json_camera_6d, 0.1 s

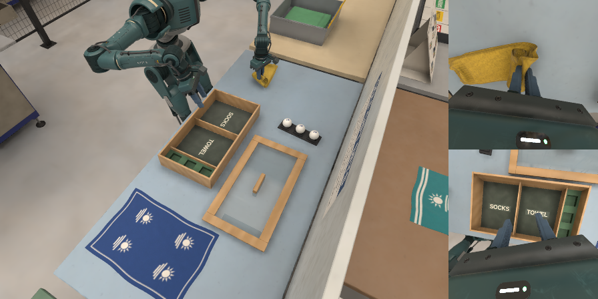R -88 -198 1107, 43 59 68, -14 79 -60, 50. L 193 -393 1499, 6 58 81, -75 57 -35, 9. Base. Camera 1009, -2 -61 -80
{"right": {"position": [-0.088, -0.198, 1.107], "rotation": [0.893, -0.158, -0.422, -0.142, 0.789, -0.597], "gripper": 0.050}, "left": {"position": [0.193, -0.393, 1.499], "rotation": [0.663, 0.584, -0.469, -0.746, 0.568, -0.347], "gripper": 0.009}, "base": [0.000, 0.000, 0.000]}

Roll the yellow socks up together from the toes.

{"right": {"position": [-0.088, -0.198, 1.107], "rotation": [0.893, -0.158, -0.422, -0.143, 0.789, -0.598], "gripper": 0.050}, "left": {"position": [0.200, -0.403, 1.498], "rotation": [0.719, 0.540, -0.438, -0.694, 0.529, -0.489], "gripper": 0.005}, "base": [0.000, 0.000, 0.000]}
